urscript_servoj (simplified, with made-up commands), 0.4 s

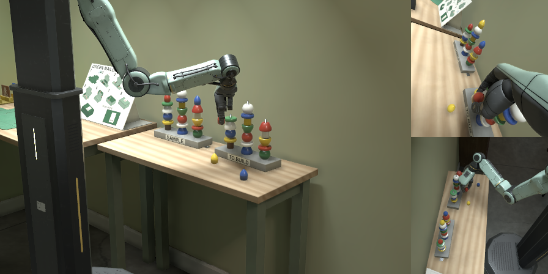R joints 50 19 87 38 -103 -81, 485 -296 184, 0 -1 -100, 76 65 -1, 12, tips 20 34 148, 21 77 150, 8 54 75, -13 51 67. Torso joints 777. Camera -1238 -1545 738, 76 59 -28, 61 -79 0
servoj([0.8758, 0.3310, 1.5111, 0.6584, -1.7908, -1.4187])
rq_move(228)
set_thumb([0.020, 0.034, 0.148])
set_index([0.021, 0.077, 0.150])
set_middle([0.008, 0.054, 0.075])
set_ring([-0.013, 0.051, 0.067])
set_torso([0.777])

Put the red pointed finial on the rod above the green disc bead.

servoj([0.7963, 0.4522, 1.3738, 0.6703, -1.9063, -1.5911])
rq_move(255)
set_thumb([0.021, 0.051, 0.143])
set_index([0.024, 0.060, 0.145])
